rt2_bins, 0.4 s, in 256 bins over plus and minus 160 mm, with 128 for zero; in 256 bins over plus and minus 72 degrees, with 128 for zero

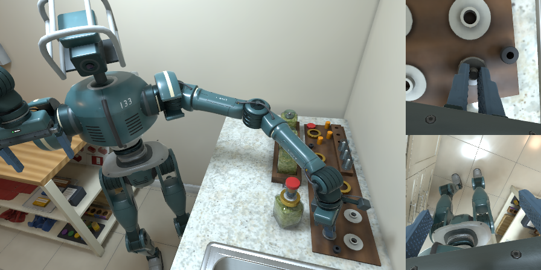R 321 -147 396, 0 0 -100, 0 -100 0, 110. L 568 566 37, 20 14 -97, 57 -82 0, 12. Base. Camera 855 146 761, -77 16 -61, 29 95 -11

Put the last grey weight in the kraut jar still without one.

0 128 128 128 128 128 128 0 123 129 188 128 128 128 255 128 128 128
